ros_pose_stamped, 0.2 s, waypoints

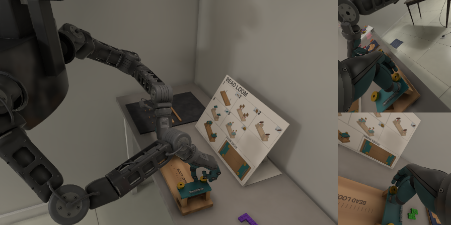R 612 -60 95, 0 -1 -100, 96 29 0, 36, tips 14 21 124, 24 72 125, 7 72 125, -10 40 66. L 441 71 96, -1 1 -100, -29 96 1, 35, tips 15 -22 124, 24 -72 125, 6 -72 125, -10 -41 66. Base. Camera 586 -791 866, -11 82 -56, 99 14 0
right_pose: {position: {x: 0.6124, y: -0.0597, z: 0.0950}, orientation: {x: 0.597, y: 0.802, z: -0.003, w: 0.002}}
right_gripper: {position: 0.0359}
right_thumb: {thumb_x: 0.0143, thumb_y: 0.0212, thumb_z: 0.1238}
right_index: {index_x: 0.0240, index_y: 0.0722, index_z: 0.1253}
right_middle: {middle_x: 0.0065, middle_y: 0.0720, middle_z: 0.1252}
right_ring: {ring_x: -0.0100, ring_y: 0.0402, ring_z: 0.0658}
left_pose: {position: {x: 0.4405, y: 0.0715, z: 0.0958}, orientation: {x: 0.147, y: -0.989, z: -0.006, w: 0.002}}
left_gripper: {position: 0.0352}
left_thumb: {thumb_x: 0.0148, thumb_y: -0.0217, thumb_z: 0.1240}
left_index: {index_x: 0.0237, index_y: -0.0720, index_z: 0.1252}
left_middle: {middle_x: 0.0063, middle_y: -0.0717, middle_z: 0.1248}
left_ring: {ring_x: -0.0103, ring_y: -0.0406, ring_z: 0.0656}
base: {forward: 0.0000, left: 0.0000, turn_left: 0.000}

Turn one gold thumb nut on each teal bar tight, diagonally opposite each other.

right_pose: {position: {x: 0.6136, y: -0.0605, z: 0.0953}, orientation: {x: 0.413, y: 0.911, z: 0.001, w: -0.001}}
right_gripper: {position: 0.0363}
right_thumb: {thumb_x: 0.0144, thumb_y: 0.0210, thumb_z: 0.1239}
right_index: {index_x: 0.0240, index_y: 0.0722, index_z: 0.1252}
right_middle: {middle_x: 0.0065, middle_y: 0.0724, middle_z: 0.1253}
right_ring: {ring_x: -0.0100, ring_y: 0.0407, ring_z: 0.0655}
left_pose: {position: {x: 0.4400, y: 0.0708, z: 0.0963}, orientation: {x: 0.349, y: -0.937, z: -0.006, w: 0.004}}
left_thumb: {thumb_x: 0.0147, thumb_y: -0.0218, thumb_z: 0.1240}
left_middle: {middle_x: 0.0063, middle_y: -0.0720, middle_z: 0.1247}
left_ring: {ring_x: -0.0103, ring_y: -0.0406, ring_z: 0.0657}
